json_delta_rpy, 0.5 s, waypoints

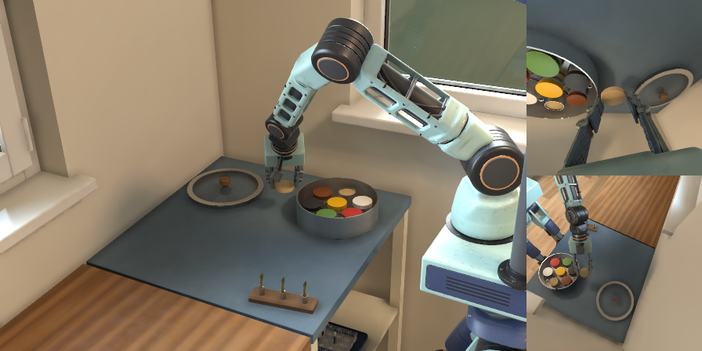R 581 -145 106, 30 -46 -84, 84 54 0, 50. Base. Camera -254 1245 990, 48 -74 -47, -85 -52 -5

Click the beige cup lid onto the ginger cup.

{"arm": {"position": {"x": -111.6, "y": -100.3, "z": 11.6}, "rotation": {"roll": -0.3, "pitch": 0.1, "yaw": -23.9}, "grip": 0.29}}
